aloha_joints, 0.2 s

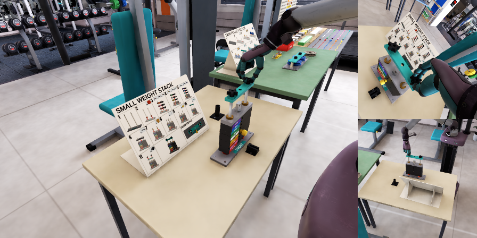R joints 77 68 63 74 -24 53 -67, 538 -316 308, -1 1 -100, 80 60 0, 13, tips 13 33 123, 25 59 125, 6 62 123, -10 41 56, -22 41 51. Torso joints 833. Base. Camera 127 374 640, 65 -51 -56, -64 -76 -5
[1.345, 1.184, 1.097, 1.283, -0.423, 0.931, -1.166, 0.13, 0.013, 0.033, 0.123, 0.025, 0.059, 0.125, 0.006, 0.062, 0.123, -0.010, 0.041, 0.056, -0.022, 0.041, 0.051, 0.833, 0.000, 0.000, 0.000]

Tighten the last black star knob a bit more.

[1.364, 1.053, 0.999, 1.457, -0.409, 0.629, -0.847, 0.00, 0.022, 0.070, 0.104, 0.019, 0.036, 0.114, 0.005, 0.052, 0.118, -0.010, 0.043, 0.056, -0.021, 0.041, 0.051, 0.832, 0.000, 0.000, 0.000]
